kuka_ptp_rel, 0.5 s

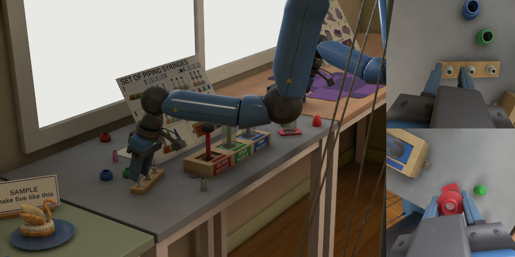R joints 15 -21 123 19 -88 -51, 369 -221 955, 32 24 -92, 60 -80 0, 45. L joints 28 3 94 7 -81 -22, 480 403 912, 30 4 -95, 12 -99 0, 34. Torso joints 817. Base. Camera -575 1489 1554, 59 -74 -33, -79 -61 -3

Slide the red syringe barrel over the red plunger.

R: PTP_REL {A1 -19.24, A2 -4.98, A3 11.90, A4 -4.42, A5 -3.60, A6 13.44}
R: GRIP(35.3)
L: PTP_REL {A1 -0.06, A2 0.02, A3 -0.03, A4 -0.04, A5 0.00, A6 0.06}
